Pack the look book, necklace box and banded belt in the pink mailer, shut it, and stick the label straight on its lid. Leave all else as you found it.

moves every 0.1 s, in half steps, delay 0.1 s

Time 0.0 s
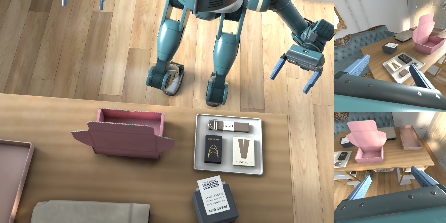C564 R432755475492559420401485500110e415778567 L600771409444526422430536562110e642817495

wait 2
R500500498
R497500497500498498500
R494500493499496496500e499508494
R492498490499496496500e497506484
R489498488499494496500e496510482
R488500484499492496500e497508484
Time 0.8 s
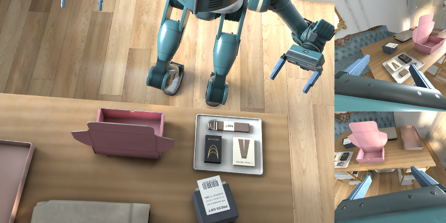C564 R431755473494559419401487497110e414779565 L600771409444526422430536562110e642817495

R488500480501492494500e493506479
R487498478501492494500e491508479
R486500474499490494500e493512477
R485502470498488492500e494512471
R485502468499488494500e493510469
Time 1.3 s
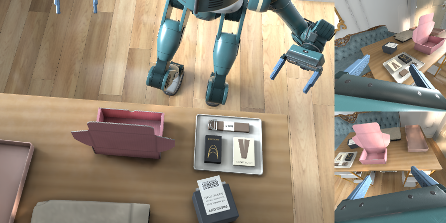C564 R427755468504559419401492489110e413781560 L600771409444526422430536562110e642817495

R484504465499486494500e493508467
R484504463501486494500e492504461
R485506460501486496500e492502461
R487508458502484498500e492502461
R488510455502484498500e492500461
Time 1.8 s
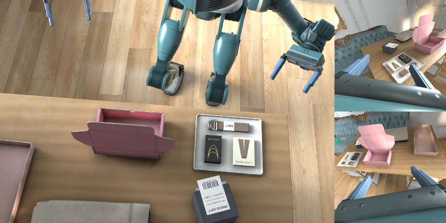C564 R423756459517559421403498477110e410783550 L600771409444526422430536562110e642817495

R492512455501482496500e493498459
R496514454501480496500e495500456
R502516454501476496500e496502452
R513518454501472496500e497502447
R521516455501470496500e498500445
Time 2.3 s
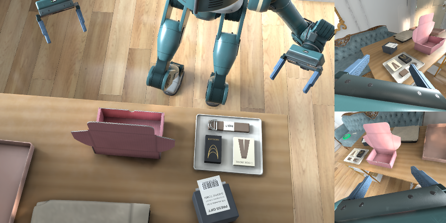C564 R421759447533559426408501460110e408782539 L600771409444526422430536562110e642817495

R529514455501468494500e502500442
R536510457499466494500e502494442
R540506459497464497500e502488444
R541502462498466498500e504486444
R539498465498468500500e505482448
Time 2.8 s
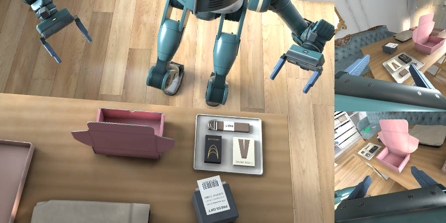C564 R429762435557557441425505434110e409781523 L600771409444526422430536562110e642817495

R536496468496472501500e506480450
R535494472496474501500e505478458
R532494477497476503500e505476464
R526492480497480503500e504476471
R523492483498484502500e506482472
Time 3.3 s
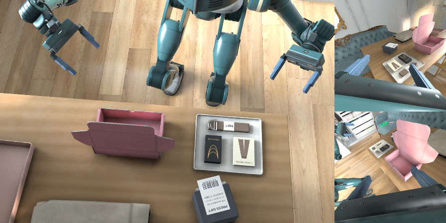C564 R438761427570556456445503416110e410775511 L600771409444526422430536562110e642817495

R517494486498488502500e505484476
R512494491498490502500e502482483
R509496494498492502500e502486489
R505496495
hold
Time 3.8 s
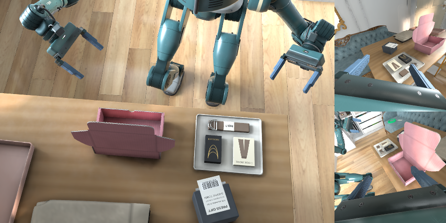C564 R442760424573557464455500411110e411771505 L600771409444526422430536562110e642817495

R500500500500500500500
hold
hold
L493474477511492502482
L486452452521482504500
L481450432530472506500
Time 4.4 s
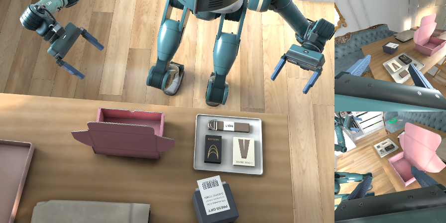C564 R443759424573557464456500410110e411771504 L599767406447530421428532561101e645814492

L480464425534468507500
L486484435529472504500
L493504459519480504500
L494516473513486503500
L491518475511490502500e514442491
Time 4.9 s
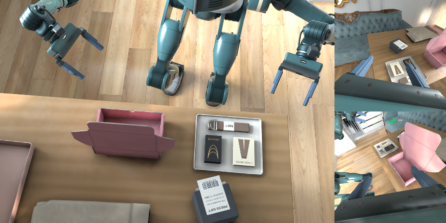C564 R442759423573557464456500410110e411771504 L595762391463547420414515549092e659784473

L491518475511490502500e520424498
L491518475513490503500e515424495
L494524473513488503500e500452482
L494550460517482504500e473524453
L487578450524478505500e448572429
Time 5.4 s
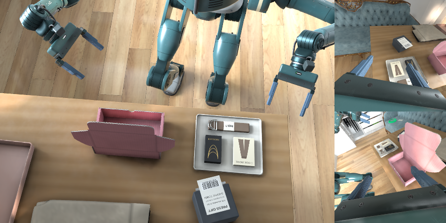C564 R442759424573557464456500410110e411771504 L593768383471556422409508540092e663768471

L481586451523480503500
L484572465519484502500
L492542481
hold
L500502500500500500500
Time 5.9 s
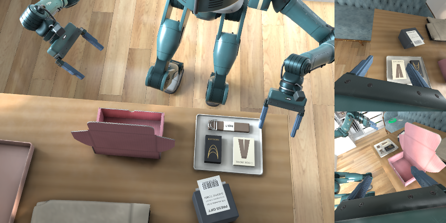C564 R442759423573557464456500410110e411771504 L590785374479567428404500528092e652782458

hold
hold
B501497502
B504492505
B507486509
B510480513
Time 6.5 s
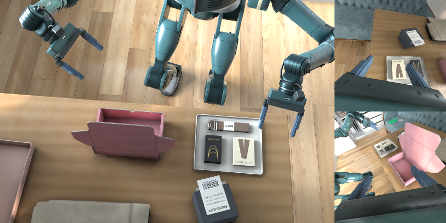C564 R442759423574558464456500410110e410771503 L590785374479567428404500527092e651782458

B512475516
B514471518
B516468520
B517466522
L500500500 B518464523
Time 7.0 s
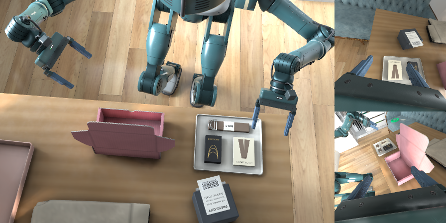C564 R433759414576557469462500408110e397771493 L584785374484567427402500522092e640782462

B518464523
B518465523
B517467522
B515469520
B513472517
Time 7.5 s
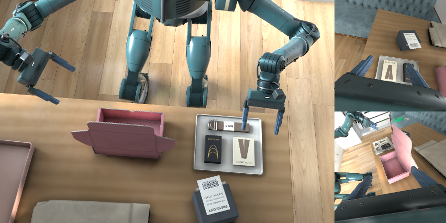C564 R423759401578557475470500405110e380771476 L576785374490567426401500513092e625782467

B511477514
R502500500 B509482511
B506488508
B503494505
hold
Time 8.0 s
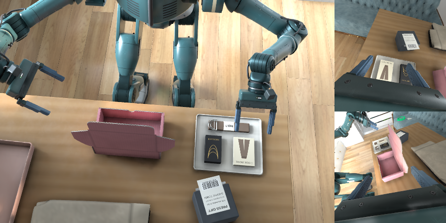C564 R417760393579557479475500403110e370771466 L571785374494567426400500508092e615782469

hold
hold
hold
hold
R500510500e500510500 L500510500e500510500
R500526500e500526500 L500526500e500526500
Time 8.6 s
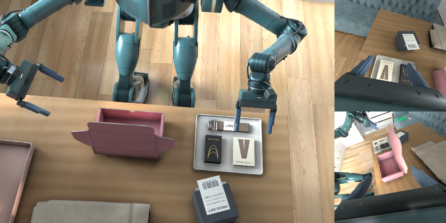C564 R417760393579557480475500403110e370771465 L572785374494567426400500508092e615782469

R500542500e500540500 L500542500e500540500
R500550500e498546502 L500550500e500544502
R500552500e498548502 L500552500e501546504
R500548500e500546502 L500548500e500544502
R500542500e500542500 L500542500e500542500
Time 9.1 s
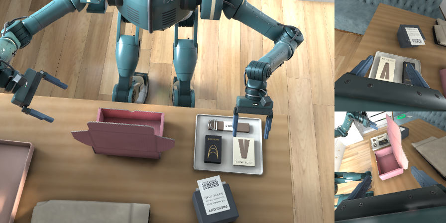C564 R417772392579557480475500403110e370781466 L572797374494567426400500508092e615792470

R500534500e502538498 L500534500e500540498
R500520500e501528496 L500520500e499532494
hold
hold
L500500500
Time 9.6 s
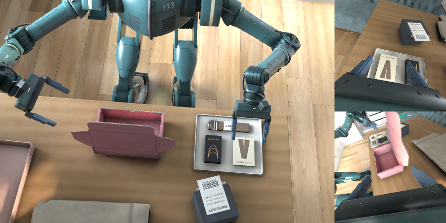C564 R417778393579557480475500403110e370789465 L572803374494567426400500508092e615800469

hold
hold
L500534490
L498564480
L497574478
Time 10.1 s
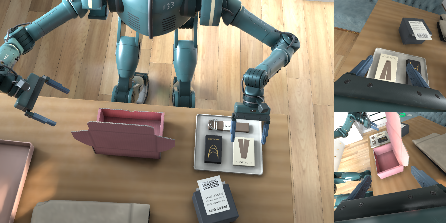C564 R417778393579557480475500403110e370789465 L572808373494567426400500508092e615801469

L498562482
L497554488
L498546492
L499530496
hold
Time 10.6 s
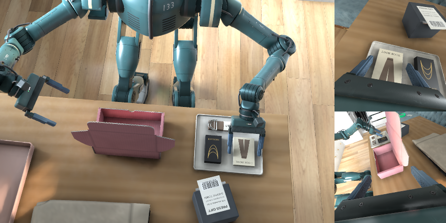C564 R417778393579557480475500403110e370789465 L571823369494567426400500508092e613807470

hold
L500500500500500500495
hold
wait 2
L500500500500500500495
hold
